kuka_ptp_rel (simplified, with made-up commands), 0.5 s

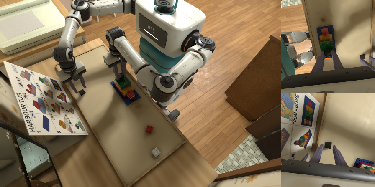R joints 95 20 -99 70 -83 85 -42, 558 -115 54, 0 0 -100, -100 -3 0, 42. L joints 95 13 -82 107 -83 98 0, 351 -4 121, 0 0 -100, 100 -7 0, 31. Torso joints 265. Base. Camera 638 489 816, -36 -40 -84, -77 64 2

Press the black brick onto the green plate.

R: PTP_REL {A1 -0.08, A2 -0.03, A3 -0.03, A4 -0.01, A5 -0.05, A6 -0.07, A7 0.01}
L: PTP_REL {A1 -0.33, A2 0.17, A3 -0.30, A4 0.35, A5 -0.38, A6 -0.30, A7 0.11}
L: GRIP(0.0)
